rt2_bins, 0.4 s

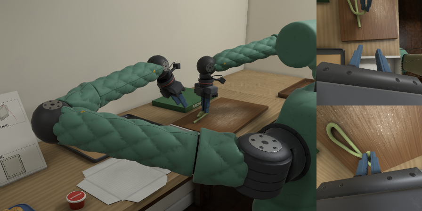R 662 -206 76, 0 0 -100, -99 10 0, 9. L 636 -27 158, -3 -57 -82, -100 6 0, 34. Camera -317 882 599, 73 -60 -32, -64 -77 -2

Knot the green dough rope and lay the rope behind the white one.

0 132 100 108 129 129 144 239 128 128 128 128 128 128 176
